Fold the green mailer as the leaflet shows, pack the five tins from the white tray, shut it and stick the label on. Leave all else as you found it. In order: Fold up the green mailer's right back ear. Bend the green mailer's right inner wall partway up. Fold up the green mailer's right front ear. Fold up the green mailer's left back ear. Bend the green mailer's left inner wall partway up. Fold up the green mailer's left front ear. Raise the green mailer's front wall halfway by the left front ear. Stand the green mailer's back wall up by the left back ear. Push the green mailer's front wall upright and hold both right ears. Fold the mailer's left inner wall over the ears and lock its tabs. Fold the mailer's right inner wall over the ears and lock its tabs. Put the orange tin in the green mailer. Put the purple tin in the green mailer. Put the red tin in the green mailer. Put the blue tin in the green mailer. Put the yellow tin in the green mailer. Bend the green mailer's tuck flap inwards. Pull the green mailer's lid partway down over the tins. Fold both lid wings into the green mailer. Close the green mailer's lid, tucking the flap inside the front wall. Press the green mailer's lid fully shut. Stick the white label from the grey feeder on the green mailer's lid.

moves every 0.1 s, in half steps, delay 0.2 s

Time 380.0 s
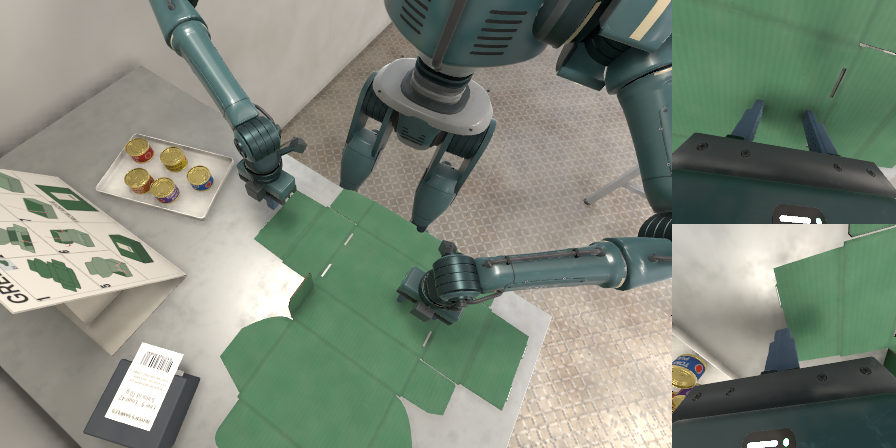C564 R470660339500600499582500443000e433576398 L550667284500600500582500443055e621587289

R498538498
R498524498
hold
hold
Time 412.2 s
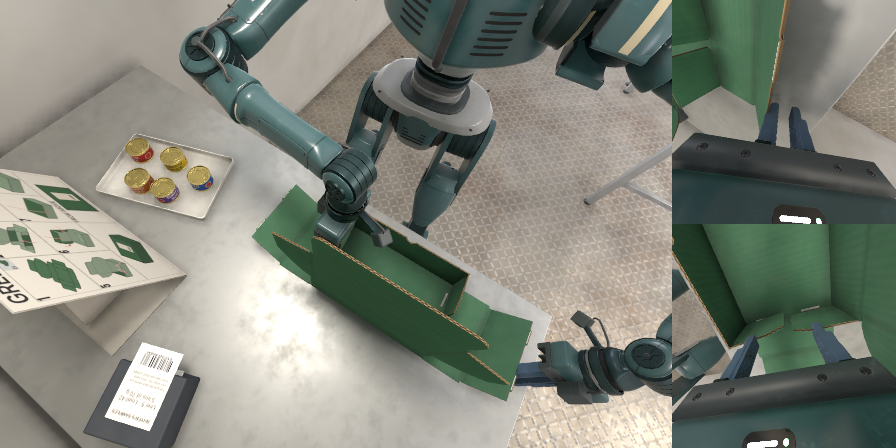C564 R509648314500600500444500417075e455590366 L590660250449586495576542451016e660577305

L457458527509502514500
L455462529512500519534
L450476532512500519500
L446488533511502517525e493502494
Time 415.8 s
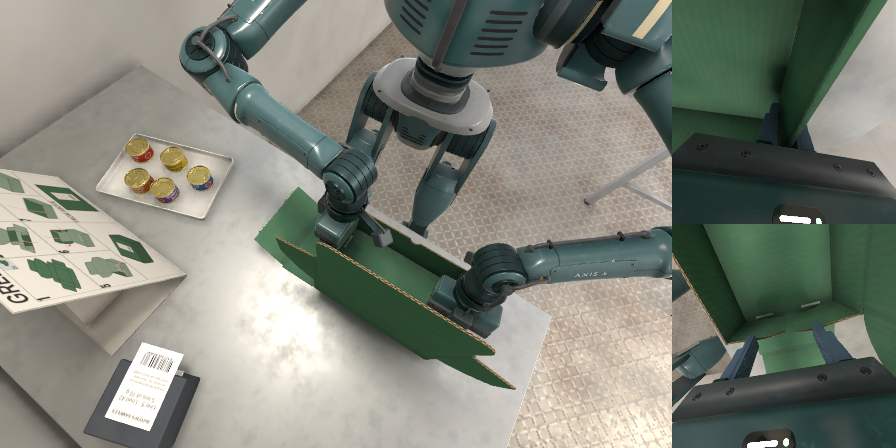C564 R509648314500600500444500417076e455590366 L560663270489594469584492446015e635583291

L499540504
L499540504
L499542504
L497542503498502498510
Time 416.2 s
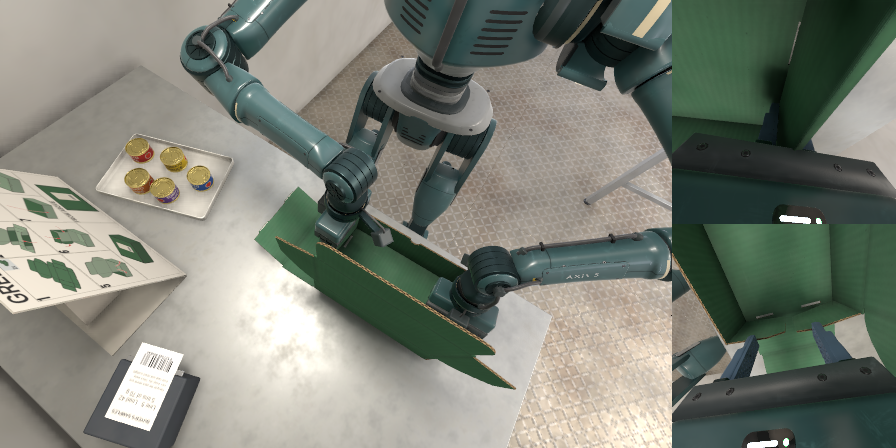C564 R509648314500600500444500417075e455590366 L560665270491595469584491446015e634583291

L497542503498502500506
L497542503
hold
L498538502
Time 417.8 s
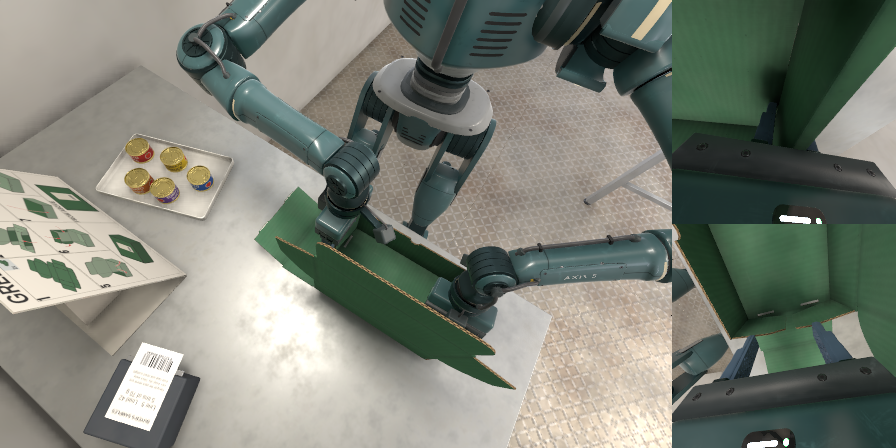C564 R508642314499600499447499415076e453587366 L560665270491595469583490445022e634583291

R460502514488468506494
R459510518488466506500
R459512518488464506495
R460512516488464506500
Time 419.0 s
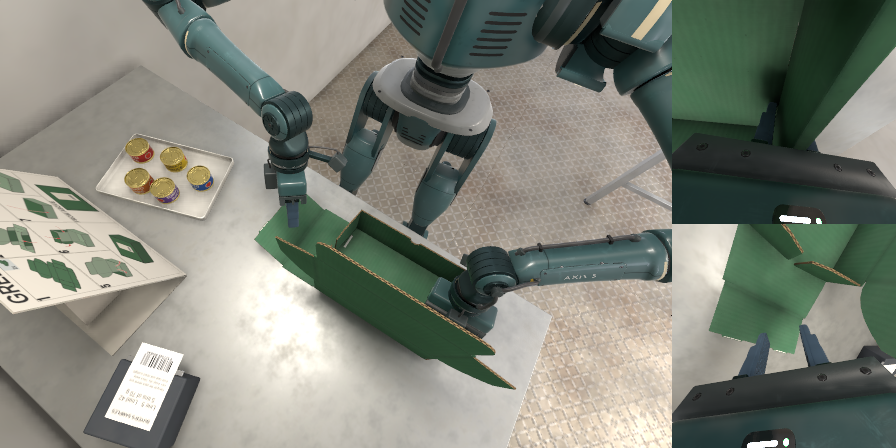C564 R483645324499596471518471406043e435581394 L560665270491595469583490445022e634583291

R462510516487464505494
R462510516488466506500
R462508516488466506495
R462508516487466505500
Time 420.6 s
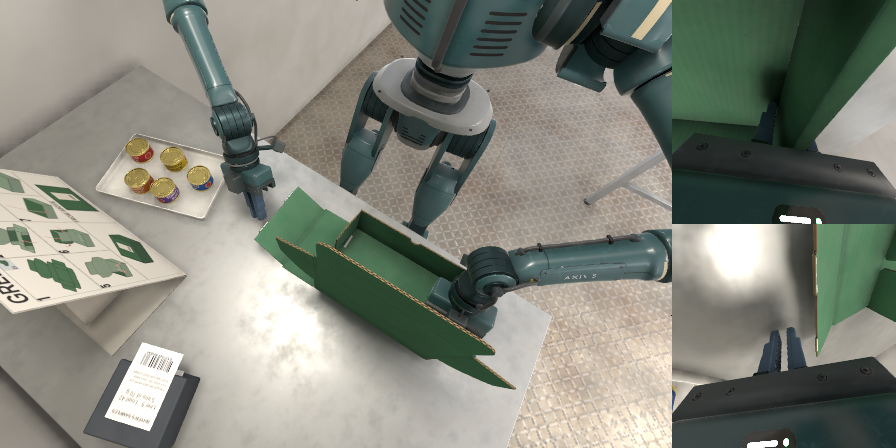C564 R464663333513588455578463449010e432579419 L560665270491595469583490445022e634583291

R502500498
R515502487498500498500
R530502476497500495504
R542500468497500495500
R548494468497500495508
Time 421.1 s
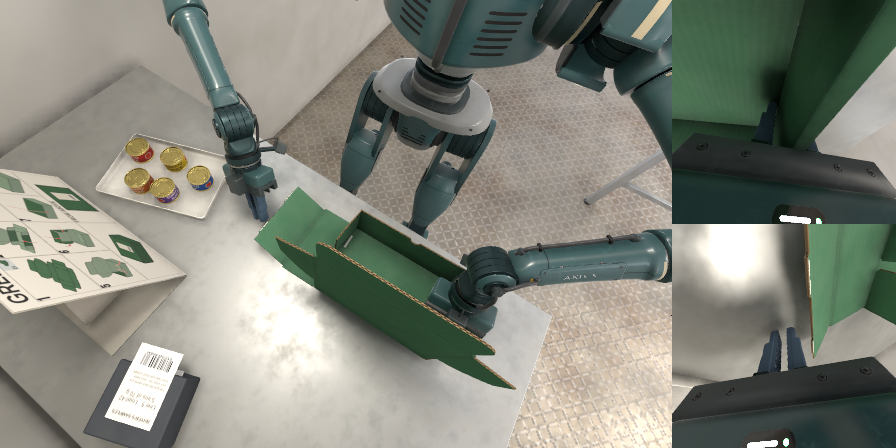C564 R466664331514588454577461450010e432580418 L560665270491595469583490445022e634583291

R548482470
R552476471499498496510
R547470474499498496500
R540464478497498493521
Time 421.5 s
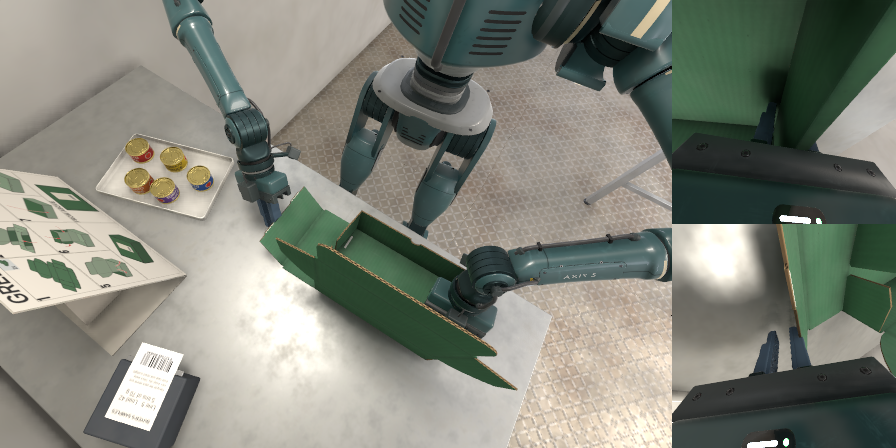C564 R475659324517586452576457450021e433582412 L560665270491595469583490445022e634583291

R547454472489498485500e499494485
R547462472488500481534
R550476468488498481500
R555488465489498483524
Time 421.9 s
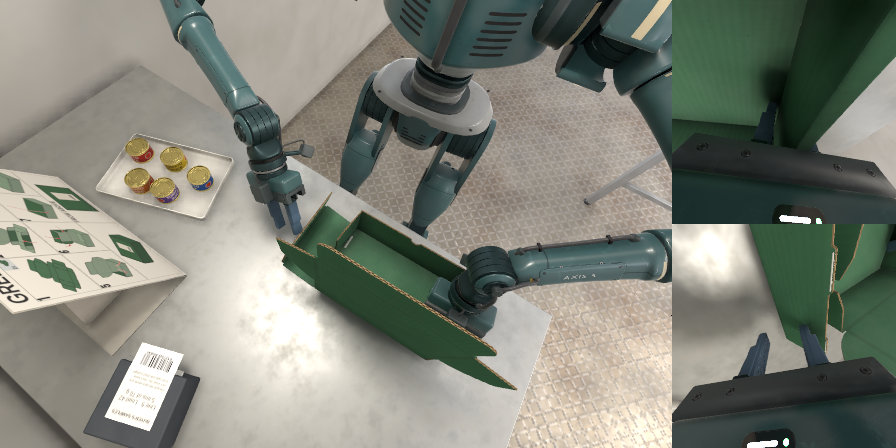C564 R484651319523582448572450453047e433582408 L560665270491595469583490445022e634583291

R555496465492500490500
R553500467497500495503
R548500468502500502500
R546500469506500510488
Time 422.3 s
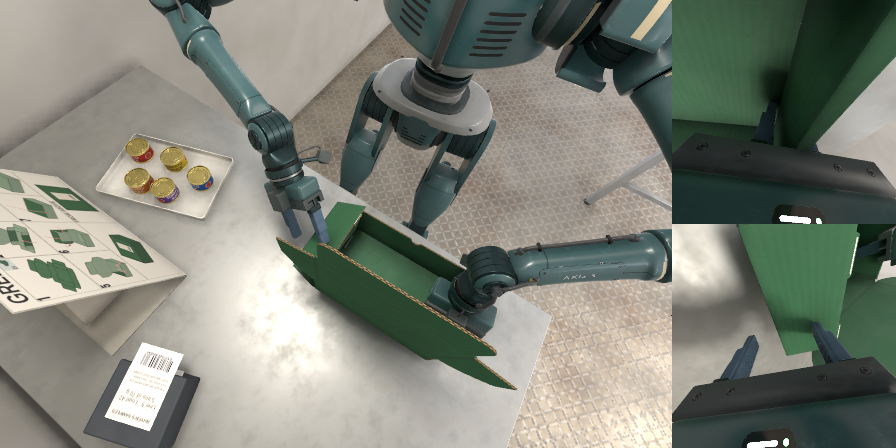C564 R495648312531575442567439457076e435586403 L560665270491595469583490445022e634583291

R539504474511498517500
R529510480516498522500
R524512485519500527500
R521512486520500531500
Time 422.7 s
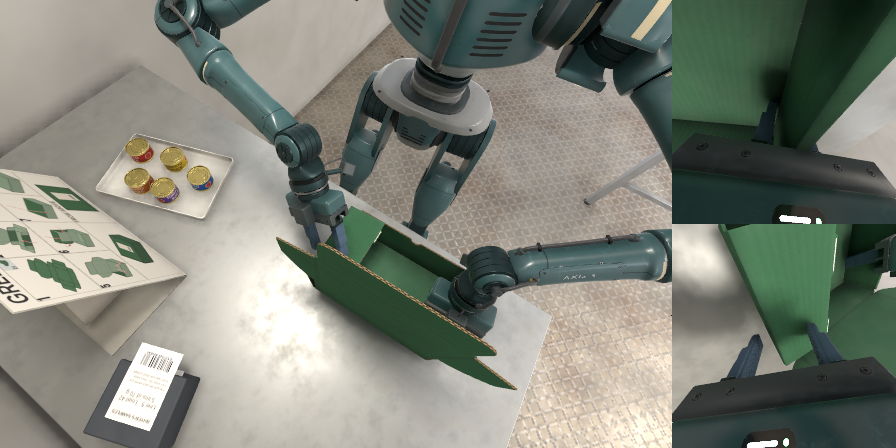C564 R505648306525581447571447454063e439590391 L560665270491595469583489445022e634583291

R515516489520500531500
R506520493518500529494
R501518496516500522500
R498516498513500517490
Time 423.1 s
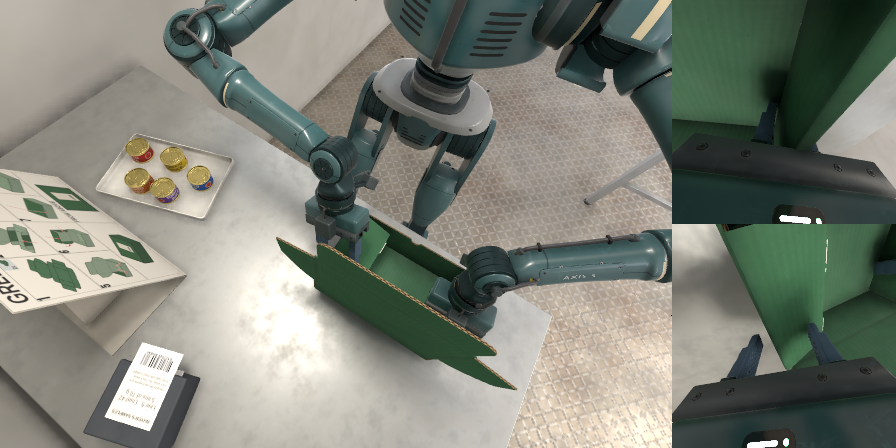C564 R509651303506591459580471448063e447589375 L560665270491595469583489445022e634583291

R498516500511500517500
R495518503512500519493
R493518503512500519500
R491520504513500517490
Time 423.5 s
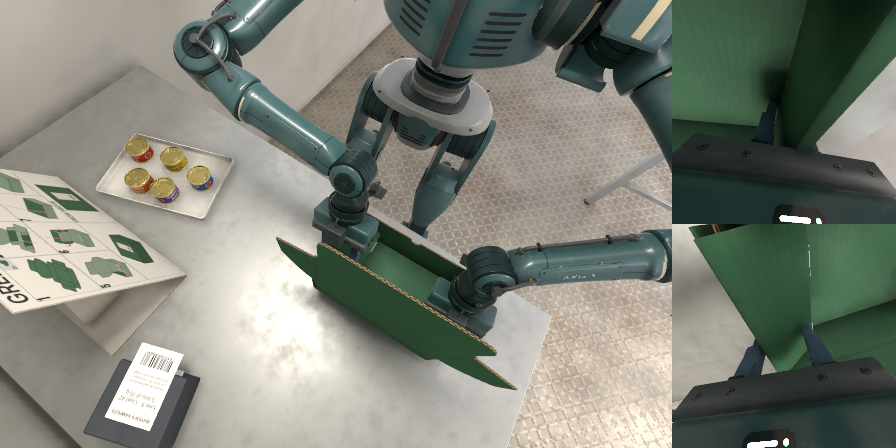C564 R509654303493594468583488446047e453588367 L560665270491595469583489445022e634583291

R487522505508500512483
R484522509503500505476
R484516509
R486508507502500500490
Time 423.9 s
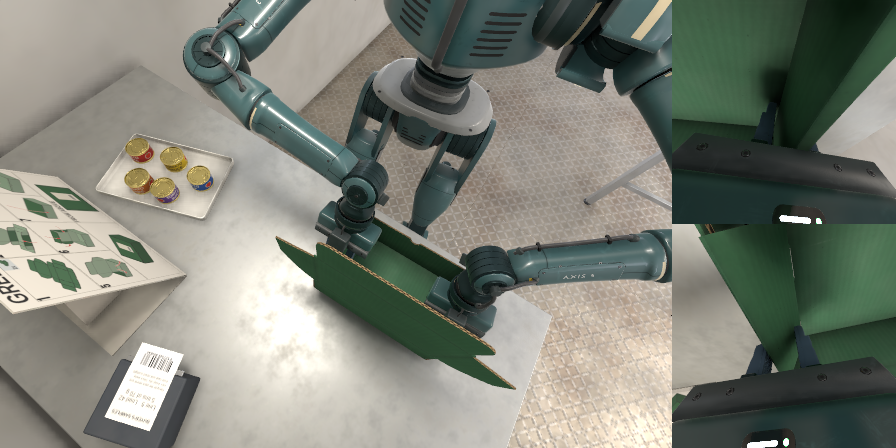C564 R507657304483595474584500446027e457588362 L560665270491595469583489445022e634583291

R488502506500500500491
R487500505500500500491
R489498504
R491500504502500502496
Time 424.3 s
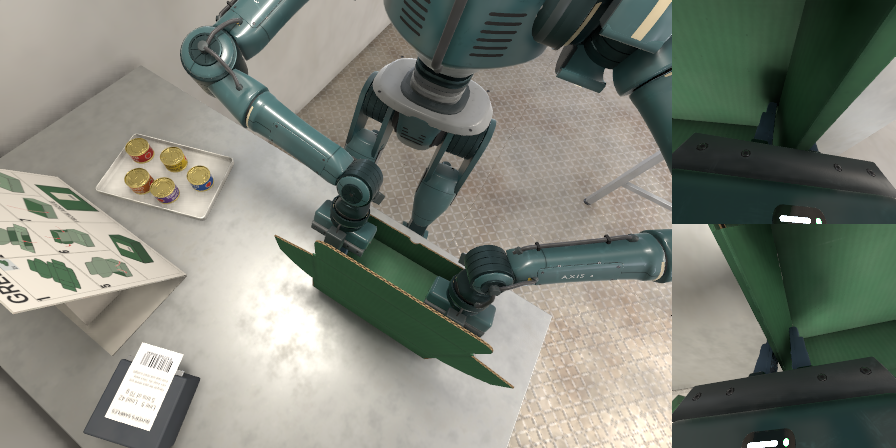C564 R505658305484595474584499446015e456588364 L559665270492595469583489445022e633583291

R491510502503500505500
R489520502505500507500
R489528502508500510500
R489538504510502512500
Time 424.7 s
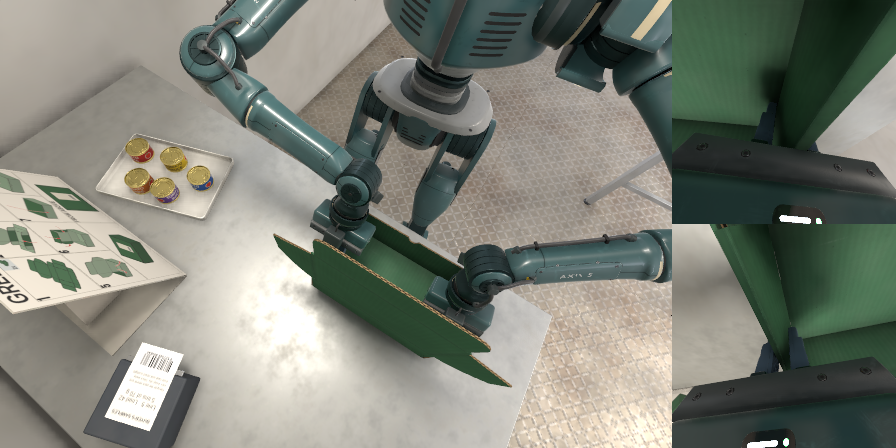C564 R505659306482595474584501446014e456588364 L559665270492595469583489446022e633583291

R491540504508502510500
R493542503506500508500
R495542503
R497540503503500503506
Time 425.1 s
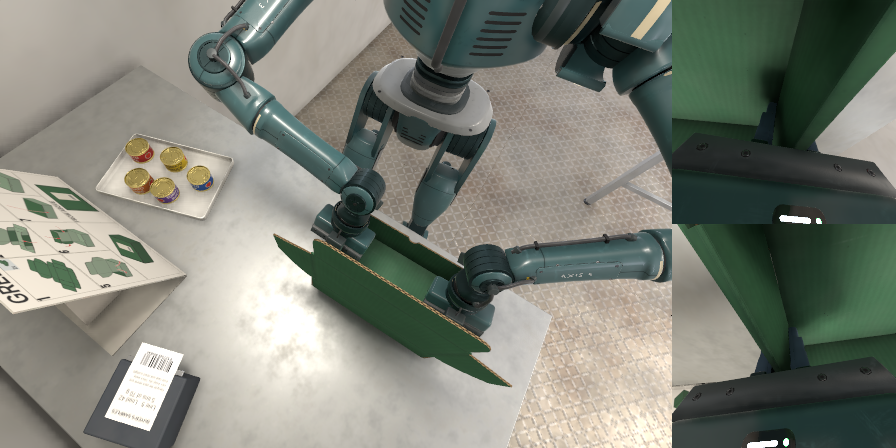C564 R504664306476595478583508446015e459590362 L559665270492595469583489446022e633583291

R498540502503500503505
R498540502
R496540499499498504500
R496540499499496504510
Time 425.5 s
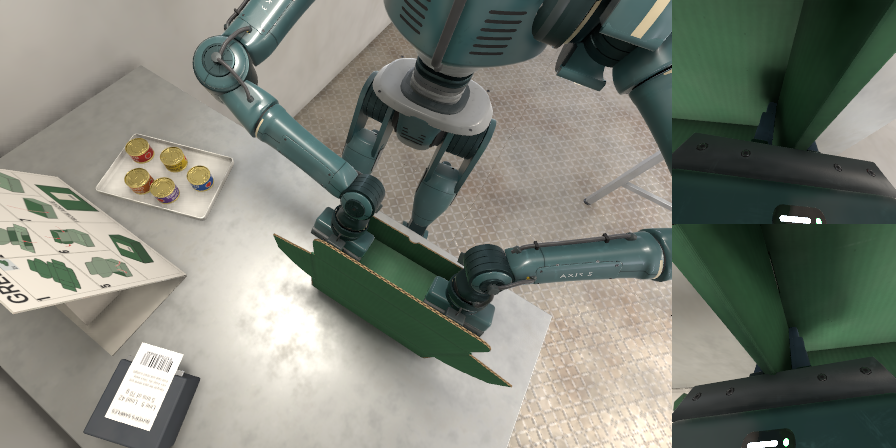C564 R504666306476595480583509445016e460591361 L559665270492595468583489446022e633583291

R496540499499496504507
R496542499
hold
R494538499497500505508 L504512499500500502508
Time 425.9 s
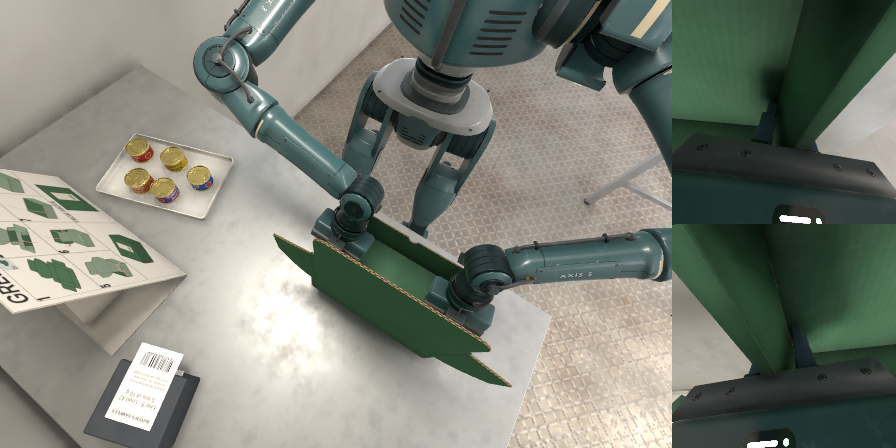C564 R504666307477596481584509446022e460591361 L559665270492595468583489446022e633583291

R494518499 L507506497
R492496498496500507508 L510496494500500502510
R494482499 L508486494
R497476497 L503478497
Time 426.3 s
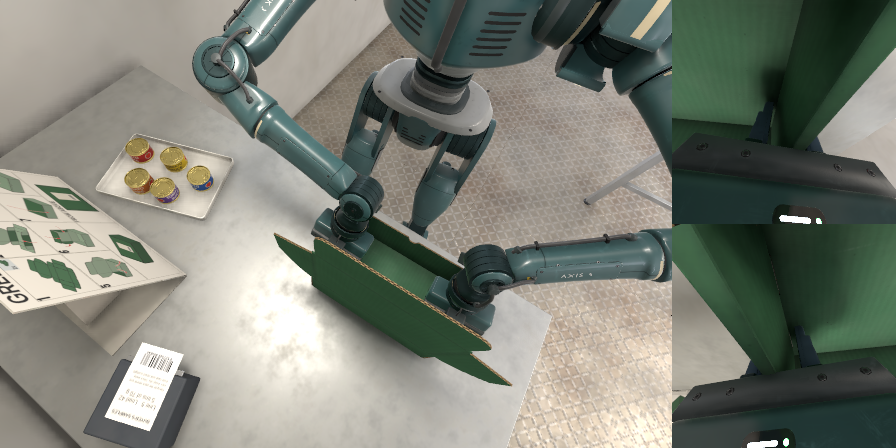C564 R504666307477596482584510446034e460591361 L560665270493595469583489446034e633583291

R500482498 L498482500
hold
R500500498
hold
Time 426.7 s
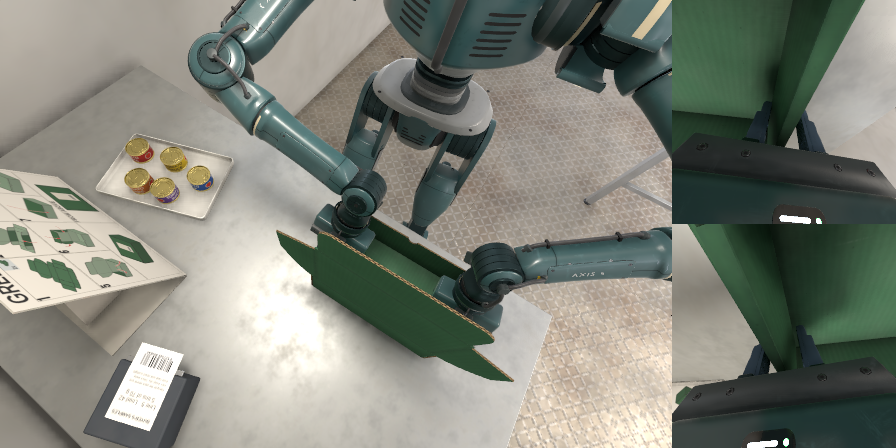C564 R503662307475595480584511446034e459589361 L561661269492594468584489446034e635582291

R500498500 L500498502
R500482500 L500482500
R500460500 L500462500
R500438500 L500438500
R500420502 L502420500e513460497
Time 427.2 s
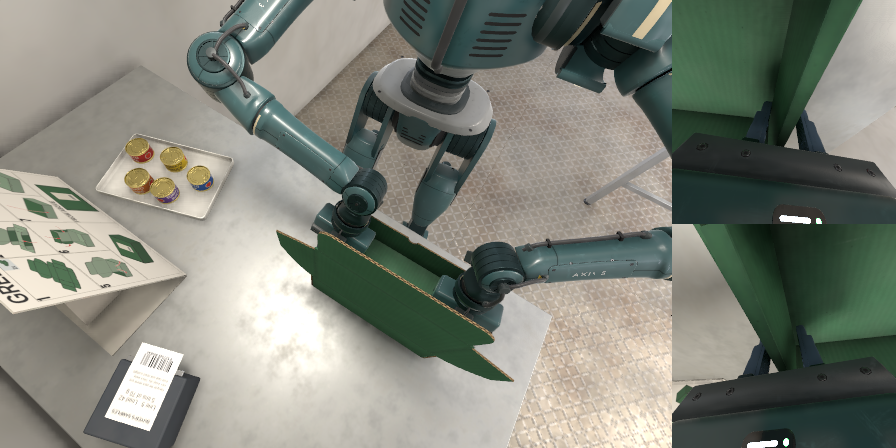C564 R503661306475595480584511446034e459588361 L560660269492594468584489446034e636581291

R494410507 L506412499502500498500
R486414517503502497500 L517414498507500497500
R471436539508502490500 L545434492513500497500
R453456561514500485500 L573454484519498496500
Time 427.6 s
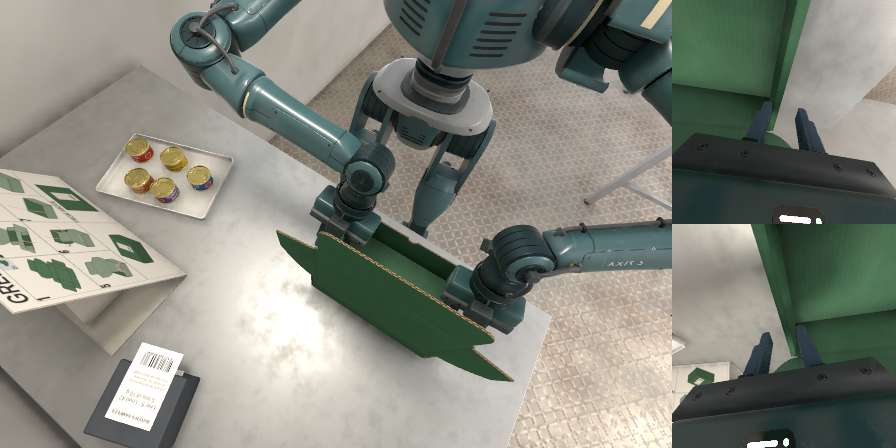C564 R503644307475595479584510446034e455580360 L561643269492595469584489446034e639573291

R445470572516500483500 L586468480522498495500
R445474574517502481500 L588472481524498493500
R447476572517502481500 L586476482524498493500
R448476568516500483500 L582476481522500495500
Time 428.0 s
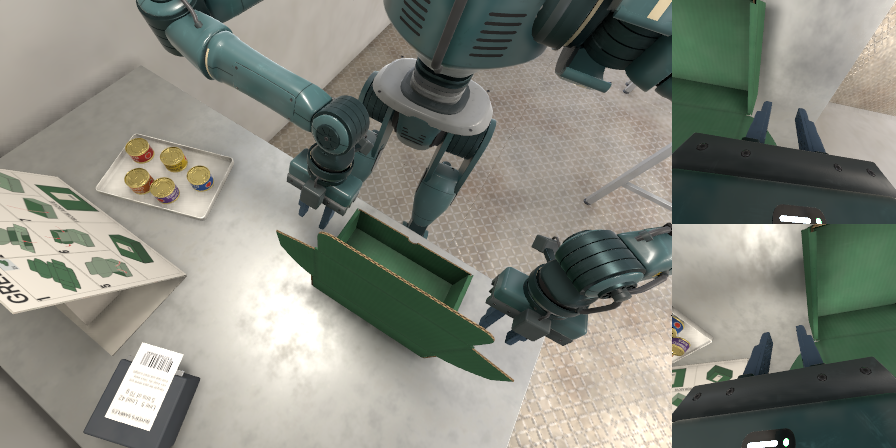C564 R492632320487599489584505446034e440573377 L577631266495598483584495445034e653566298

R457482554511500486500 L567480486517500496500
R471488539508502490500 L547488490513500495500
R485494519 L524494495
hold
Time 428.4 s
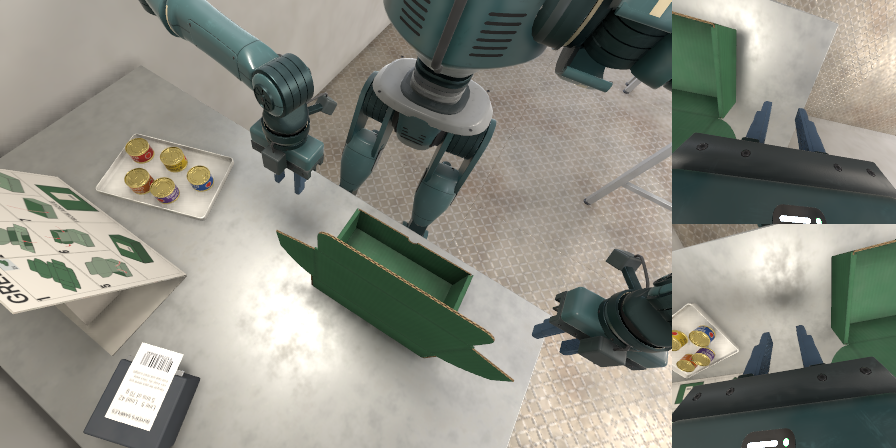C564 R483627333498600498584500446034e434571390 L592626263498600497584500445034e658565302

R500500500
hold
hold
L500500498
R500500500e500504498 Le500502500
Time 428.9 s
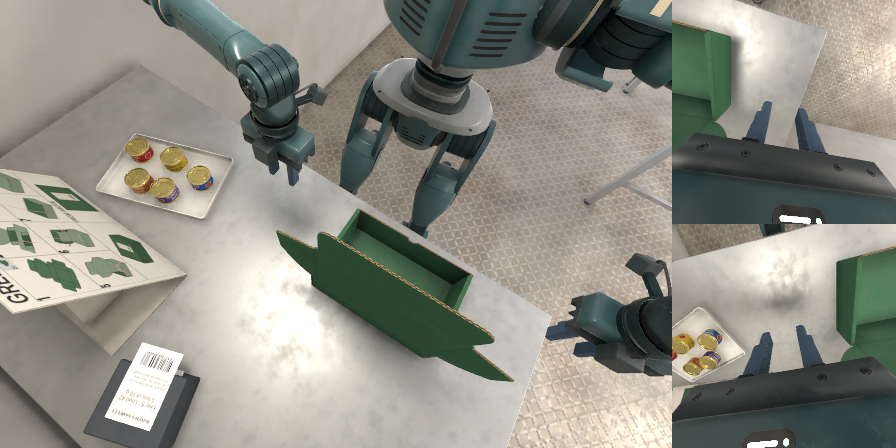C564 R481626335500600500584500445034e433570393 L595625262500600500584500445034e659564302

Re500510498 Le500508500
Re498514498 Le502518500
Re501518496 L500498500e502522500
Re500520498 Le502528500
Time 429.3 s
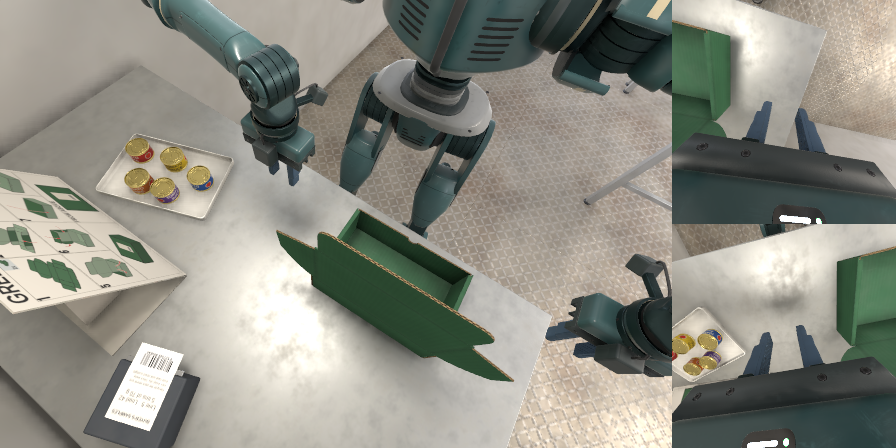C564 R481626335500600500584500445034e433571393 L595625262500600500584500445034e659565302

Re500518498 Le502528500
Re501518496 Le500526500
Re501520496 Le498524500
Re501518496 Le498526500
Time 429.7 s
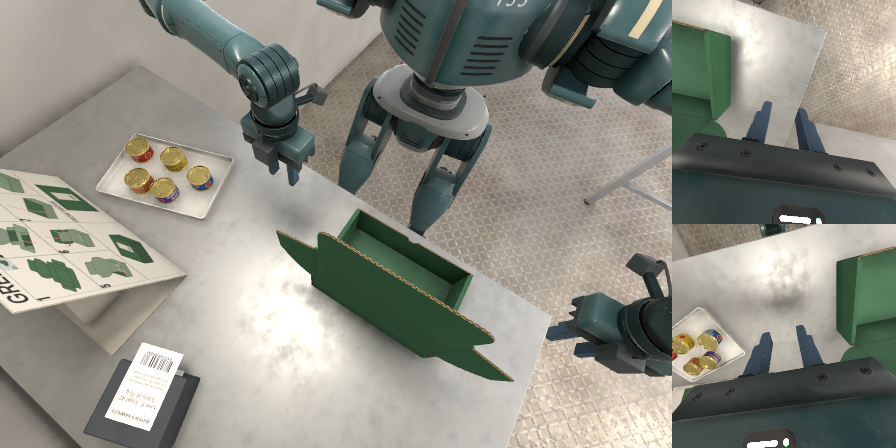C564 R481626335500600500584500445034e433575393 L595625262500600500584500445034e659571302

R498500500e501518496 Le498528498
Re501520496 Le498528498
R500502502e501520496 L500500500e498524500
Re501520496 Le497528497
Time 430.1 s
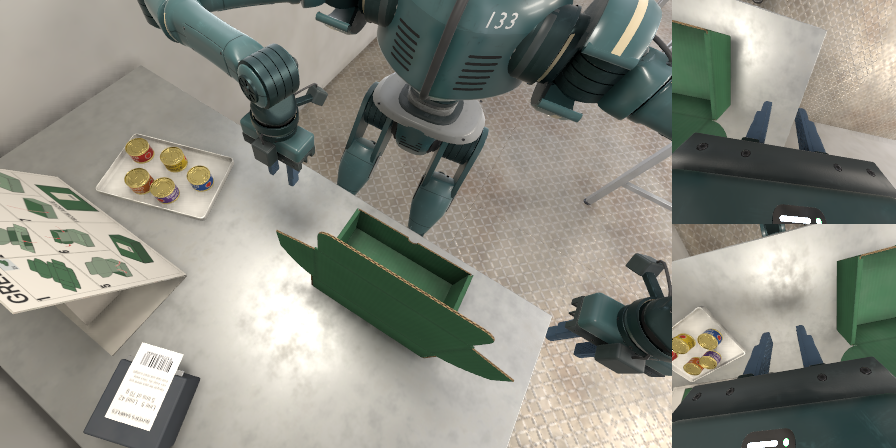C564 R481626335500600500584500445034e433581392 L595625262500600500584500445034e659578302

Re503520497 L500502500e497528497
Le500516500
R500502500
hold
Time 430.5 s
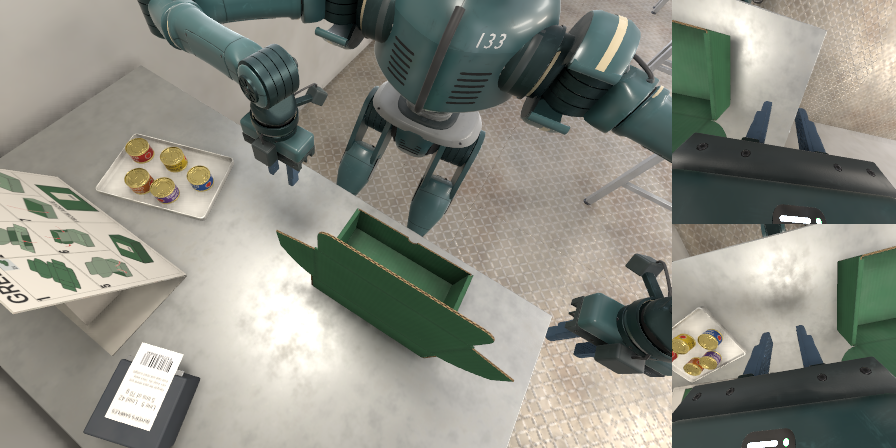C564 R481626335500600500584500445034e433584392 L595625262500600500584500445034e658582302

R500502500
hold
hold
R496502501500500502540
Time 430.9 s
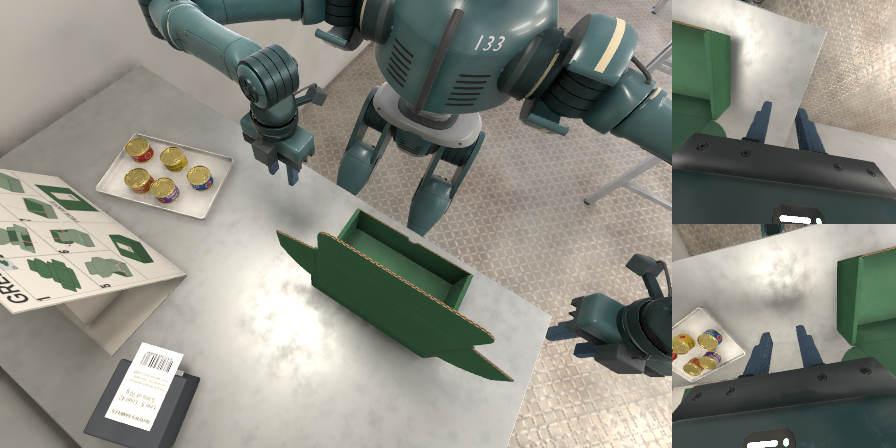C564 R481626335500600500584499445034e433584392 L595625262500600500584500445034e658583302

R476506505500504502540
R451510509499510504540
R427514516497514505532
R410518519495518505500
R405520520495518505500
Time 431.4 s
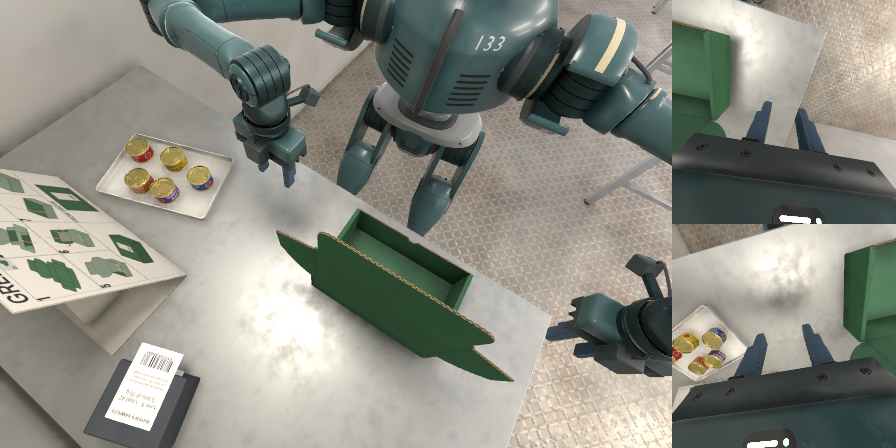C564 R476627336499600499582501442055e432585396 L595625262500600500584500445034e658583302

R403520519494518507500
R403518521494520507500
R403518521494520507500
R403518519494520507500
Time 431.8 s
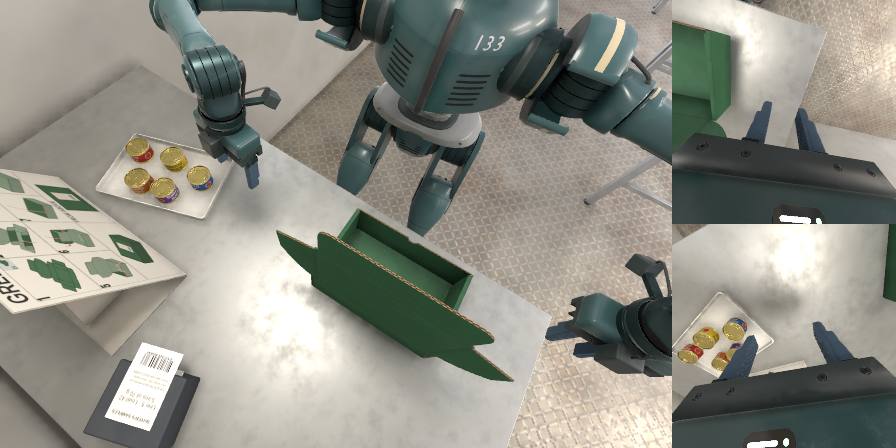C564 R455631341494600496573502432078e430587412 L595625262500600500584500445034e658583302

R403518519494518507500
R403520521494518507500
R403518521494520507500
R403518519494520507500
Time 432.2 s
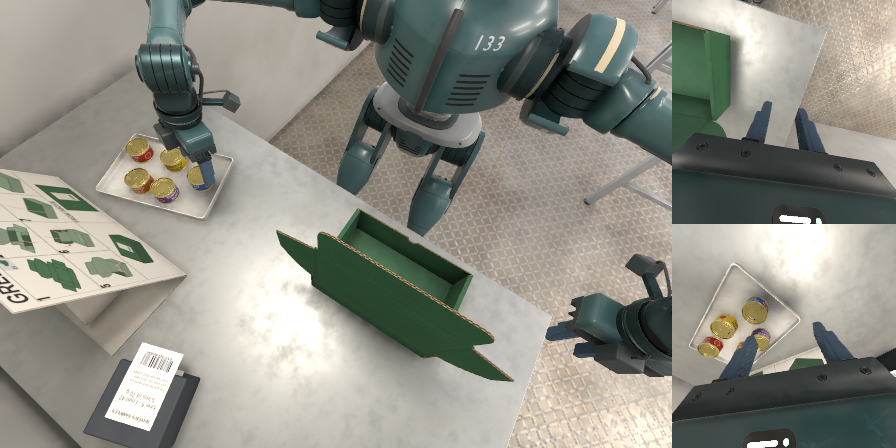C564 R434636346489599493562502422078e430588424 L595625262500600500584500445034e658583302

R403518519494518507500
R403518521494518507500
R405518520496520507500
R420514517497516505500
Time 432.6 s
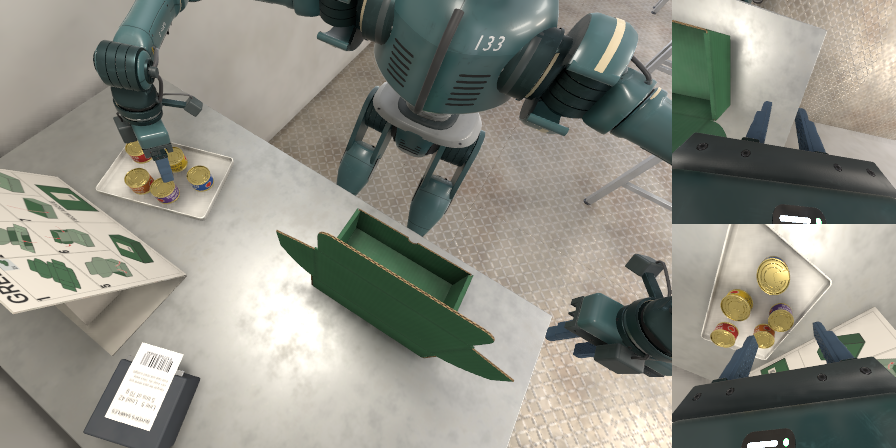C564 R413640351483598492550501414078e431589430 L595625262500600500584500445034e658583302

R440512511497512503500
R466506507
hold
R500500500500500502500
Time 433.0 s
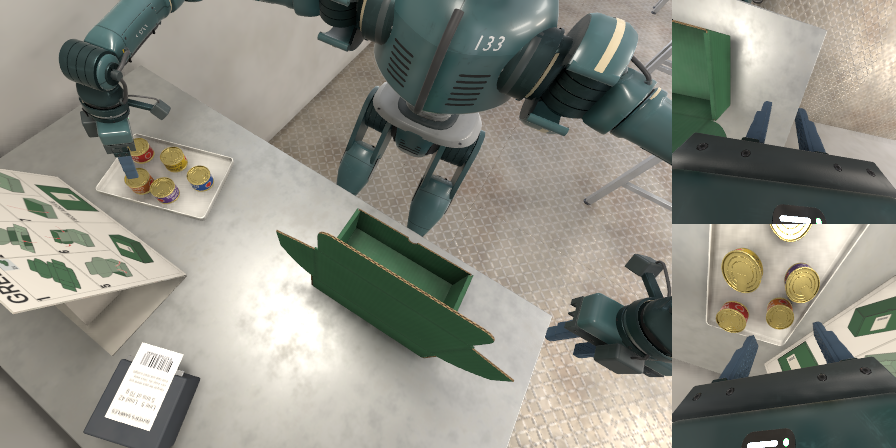C564 R395643355478597491539501408078e431589431 L595625262500600500584500445034e658583302

hold
R500502500
R496514499
R492530498
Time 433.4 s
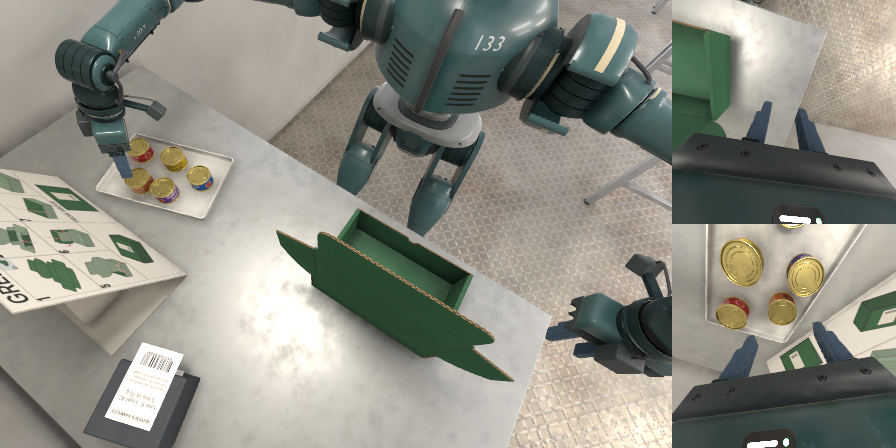C564 R394643355477597491539501408078e431590431 L595625262500600500584500445034e658583302

R490548498e496502489
R488560497
R490558498498500500500
R494554499500500500492
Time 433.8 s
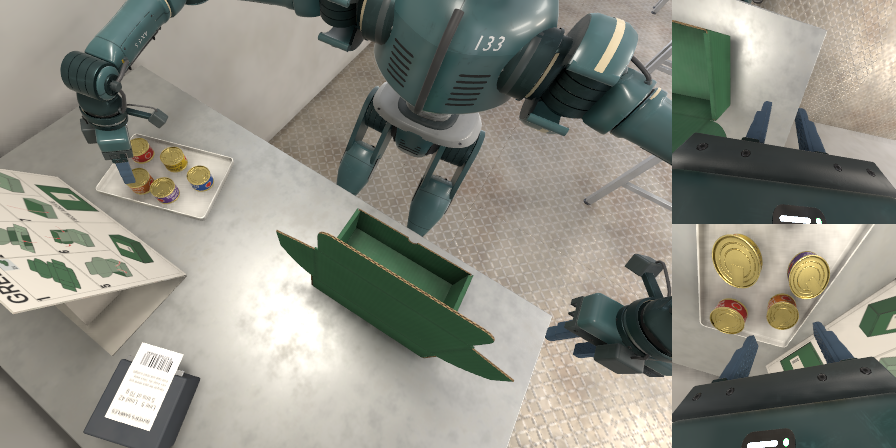C564 R392650355477597492539501408078e431590430 L595626262500600500584500445034e658583302

R498546500500500500500
R500536500
R500522500
hold
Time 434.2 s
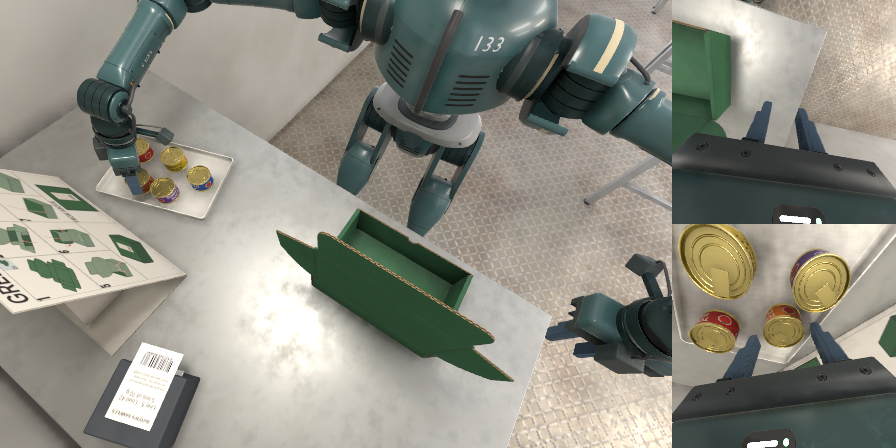C564 R391662355477597491539501408070e431593428 L595625262500600500584500445034e658583302

hold
R500498500500500500472
hold
hold
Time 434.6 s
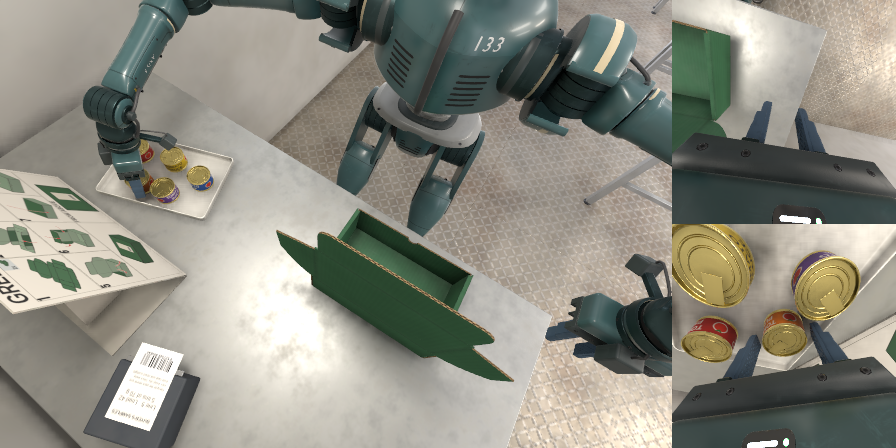C564 R391664355477597491539501408070e431593427 L595625262500600500584500445034e658583302

hold
hold
hold
hold
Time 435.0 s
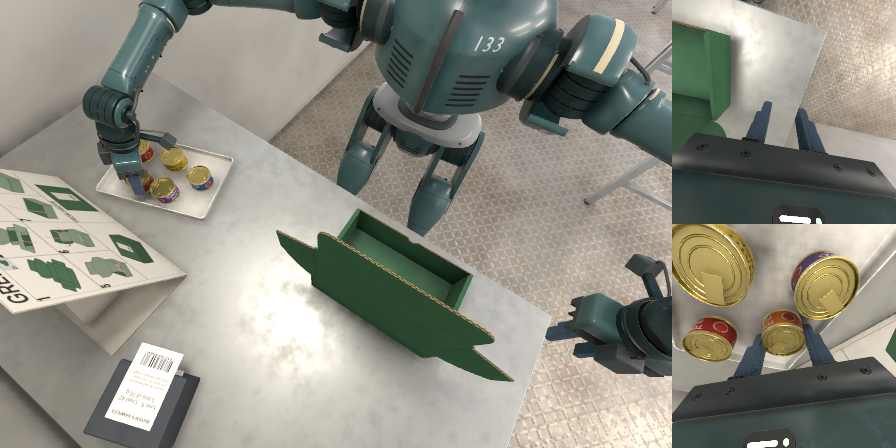C564 R391664355477597491539501408051e431593427 L595625262500600500584500445034e658583302

hold
R500474500
R504446501
R526428494500494500500
R552430489500490500500
R580450483500486500500
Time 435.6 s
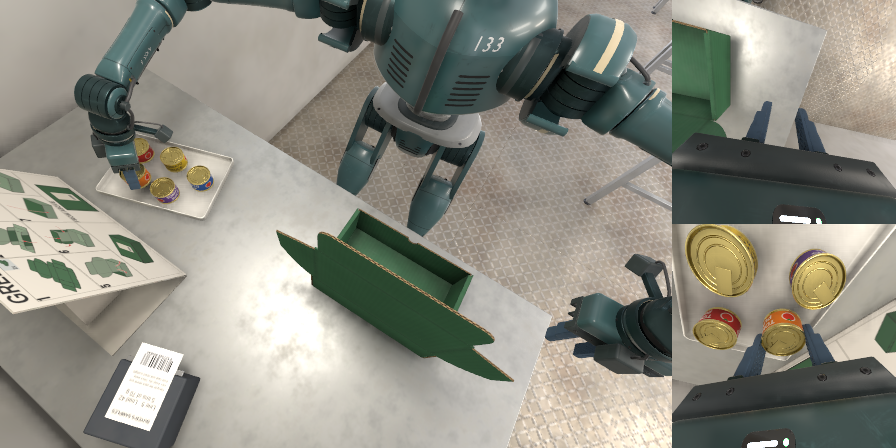C564 R391656355477597491539501408051e431592429 L595625262500600500584500445034e658583302

R597474477500482500500
R604488474500480500500
R608488475500478498500
R608488475500478498500
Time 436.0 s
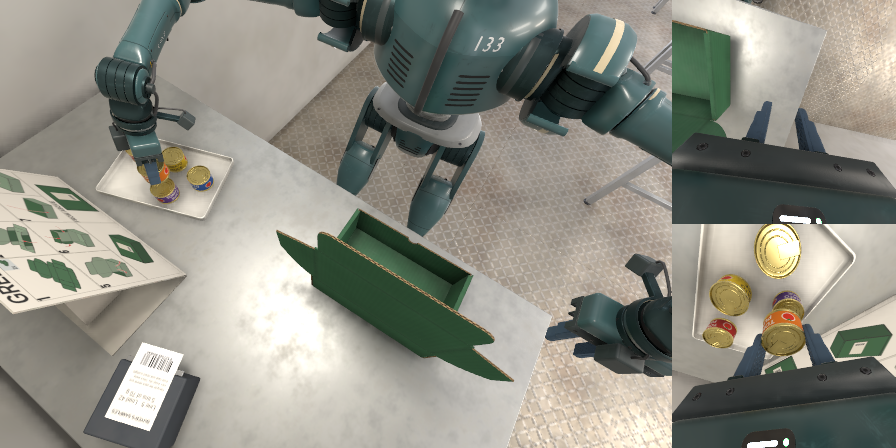C564 R412647349478597488552501414051e431590431 L595625262500600500584500445034e658583302

R606488477500480500500
R606488477500480500500e494494462
R606488475500480498500e496498456
R604486474500480498500e495502448
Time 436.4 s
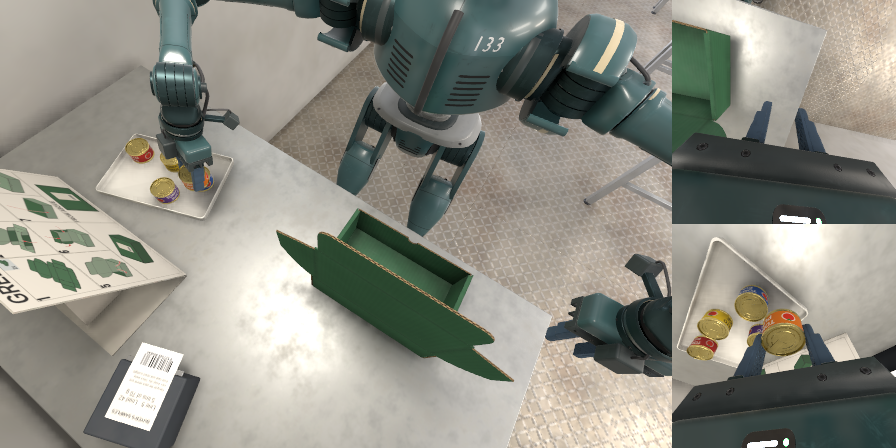C564 R436644344480597484565501424051e430590426 L595626262500600500584500445034e658584302

R604490476500478498500e497500440
R606488477500478500500
R606486475500480500500 L500498500
R604488474500480500500
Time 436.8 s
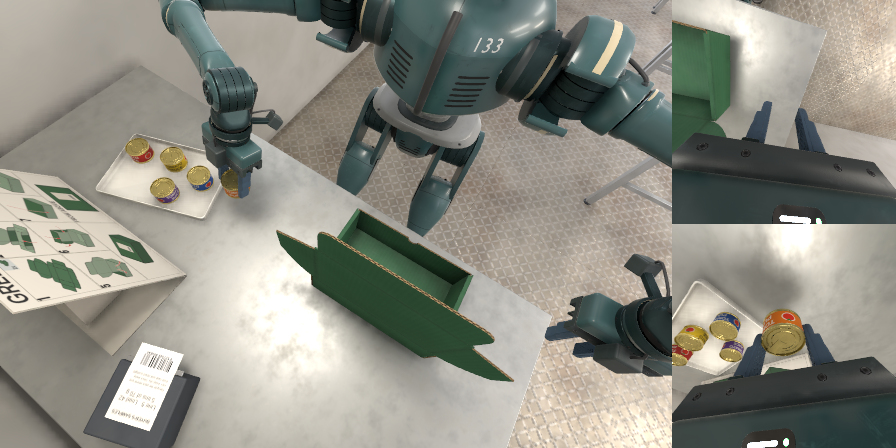C564 R456642338483597482575500434051e430590417 L595626262500600500584500445034e658584302

R603490470500482500500
R598492456500488498500
R592494445500492498500
R586498437
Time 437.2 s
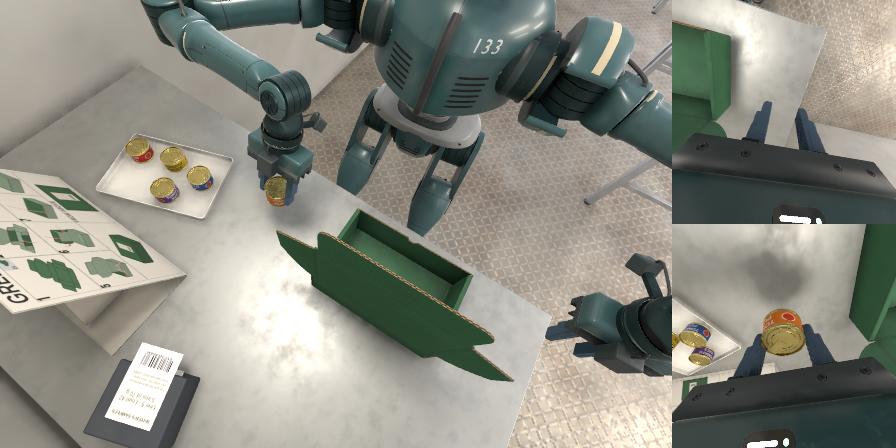C564 R479639332486597480583501444051e432590397 L595625262500600500584500445034e658584302

R585500433
R583500430
R584500429
R583500430
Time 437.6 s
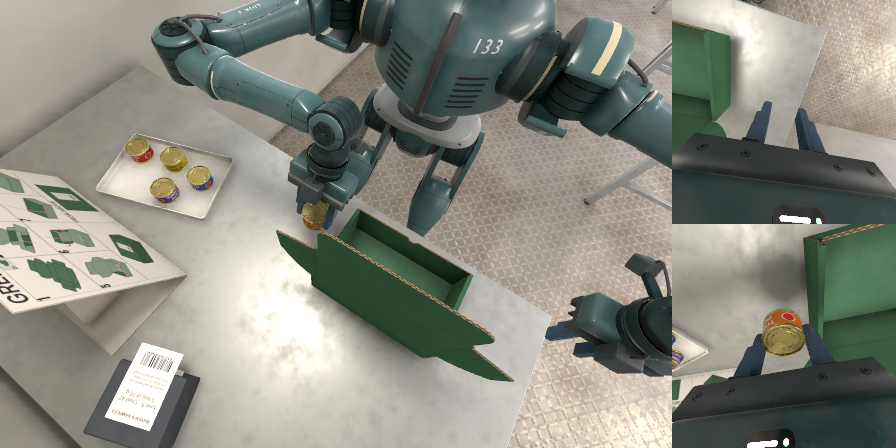C564 R498639318487597480584501446051e442591374 L595625262500600500584500445034e658584302

R583500430
R583500430
R584500429
R584500429
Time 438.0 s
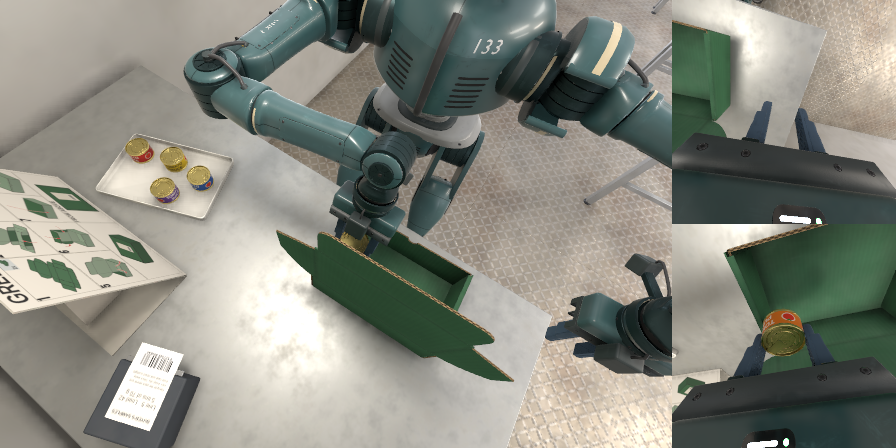C564 R517639302487597481584501446051e458591355 L595625262500600500584500445034e658584302

R583500430
R581504430
R576518435
R551552454
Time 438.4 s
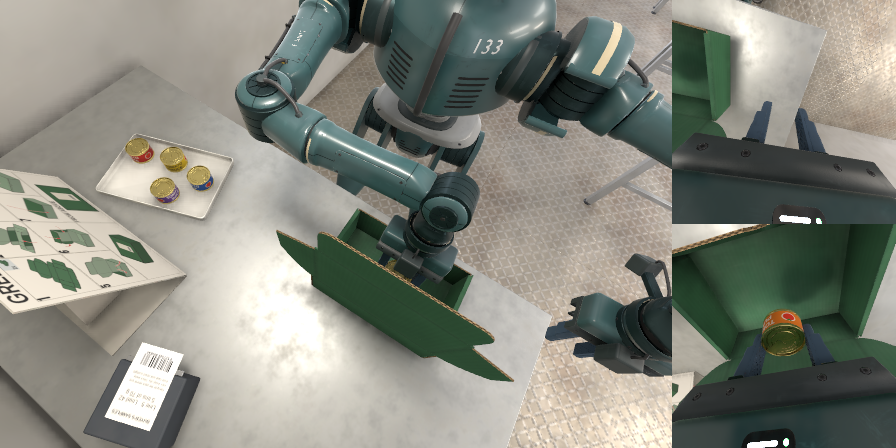C564 R537640285487597481584501446051e485589341 L595625262500600500584500445034e658584302

R526584475
R507592489
R499582496
R498564500
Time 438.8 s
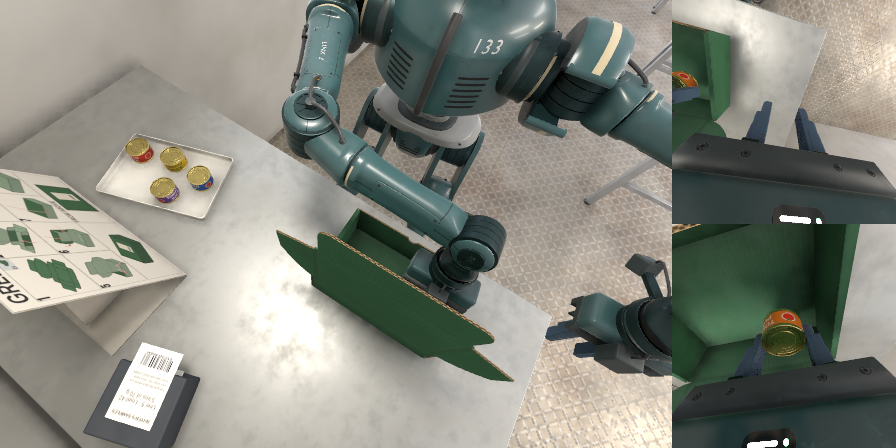C564 R545655279486597480584501446051e496596339 L595625262500600500584500445034e658584302

R500544500500500500512
R500524500
hold
hold
